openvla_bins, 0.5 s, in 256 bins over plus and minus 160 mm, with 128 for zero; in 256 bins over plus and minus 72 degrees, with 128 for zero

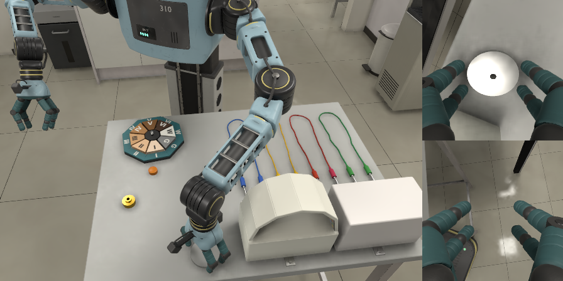R -521 -46 1001, 0 98 19, -100 0 2, 52, tips 19 -34 131, 19 34 131, -19 34 131, -19 -34 131. L -15 266 811, 0 70 71, -63 -55 55, 68, tips 19 42 131, 19 -42 131, -19 -42 131, -19 42 131. Base. Camera 786, -1 -70 -71

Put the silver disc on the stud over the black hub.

128 128 128 128 128 128 118 128 128 128 128 128 128 128 128 128 128 128 128 128 130 130 128 128 128 151 128 126 128 128 131 128 128 130 128 128 125 128 128 128 128
